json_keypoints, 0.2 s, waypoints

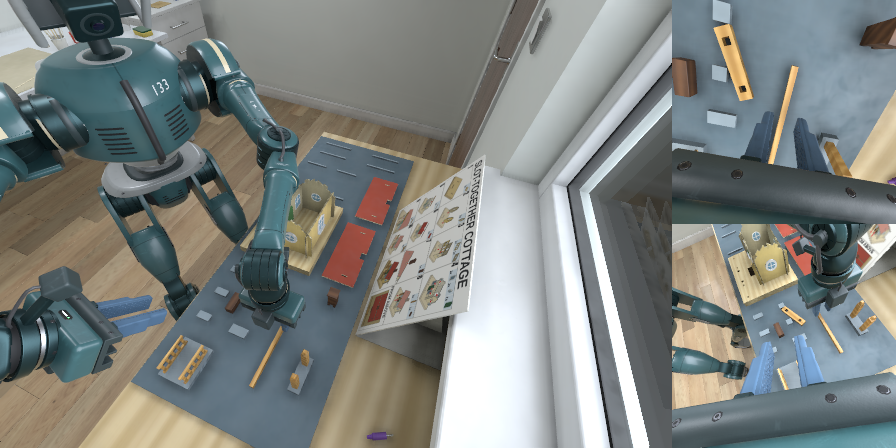R 537 -149 250, -18 69 -70, 97 26 1, 26. L 596 15 65, 0 1 -100, 88 47 1, 26. Base. Camera 844 -77 679, -47 45 -76, 65 76 5
{"right": {"points": [558.5, -231.7, 334.0, 515.4, -155.0, 249.3, 559.4, -143.3, 249.8]}, "left": {"points": [596.5, 13.5, 185.3, 616.5, 25.7, 65.4, 576.2, 4.4, 65.2]}, "base": [0.0, 0.0, 0.000]}

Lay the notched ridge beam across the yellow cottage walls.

{"right": {"points": [558.5, -231.5, 334.0, 515.4, -154.8, 249.3, 559.4, -143.1, 249.8]}, "left": {"points": [596.4, 13.7, 158.7, 617.7, 24.0, 38.9, 577.3, 2.8, 38.6]}, "base": [0.0, 0.0, 0.001]}
